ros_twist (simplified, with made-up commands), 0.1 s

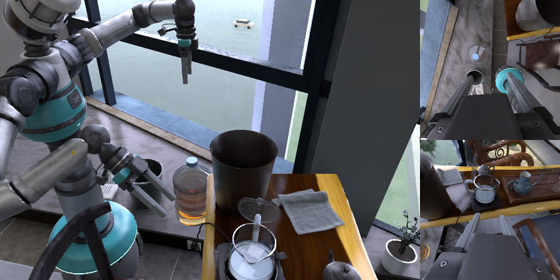R 426 -299 226, 72 -16 -68, -19 -98 3, 46. L 399 221 343, 0 0 -100, 0 -100 0, 80. Camera 582 -824 780, -8 82 -56, 100 10 0

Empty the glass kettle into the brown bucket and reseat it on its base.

right_twist: {linear: {x: 0.133, y: 0.137, z: -0.123}, angular: {x: -0.13, y: -0.60, z: -0.07}}
right_gripper: {position: 0.041}
left_twist: {linear: {x: -0.050, y: 0.161, z: 0.009}, angular: {x: 0.00, y: 0.00, z: 0.00}}
left_gripper: {position: 0.080}
